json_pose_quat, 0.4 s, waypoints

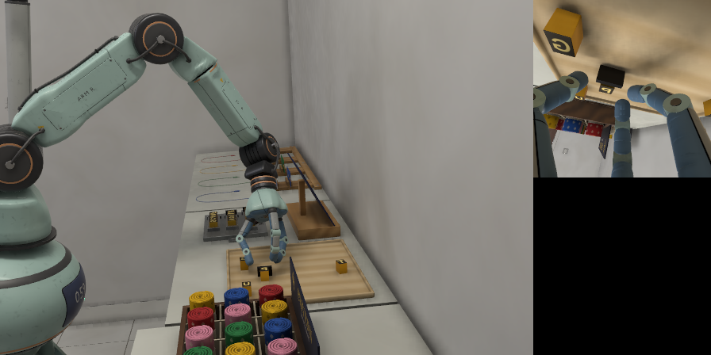R 480 3 848, 1 -59 -80, 97 -19 15, 32, tips 0 -49 146, 13 8 147, -7 4 146. Base. Camera 404 -1138 1326, 6 96 -25, 99 -8 -6
{"arm": {"position": [0.480, 0.003, 0.848], "rotation": [0.249, 0.748, 0.586, -0.189], "gripper": 0.032, "thumb": [0.000, -0.049, 0.146], "index": [0.013, 0.008, 0.147], "middle": [-0.007, 0.004, 0.146]}, "base": [0.000, 0.000, 0.000]}

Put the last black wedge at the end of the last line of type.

{"arm": {"position": [0.481, -0.008, 0.853], "rotation": [0.071, 0.779, 0.621, -0.054], "thumb": [0.000, -0.050, 0.146], "index": [0.013, 0.007, 0.147], "middle": [-0.006, 0.004, 0.146]}}
